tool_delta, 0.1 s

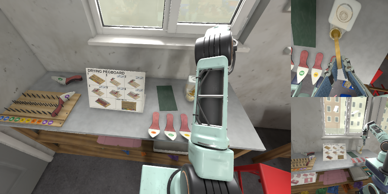R 391 517 584, 6 99 -13, 91 0 42, 13. Base. Head 6 49. Camera 757, 0 75 66, 100 0 0

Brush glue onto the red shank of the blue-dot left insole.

R499500497500500500496 B500500500 E499500
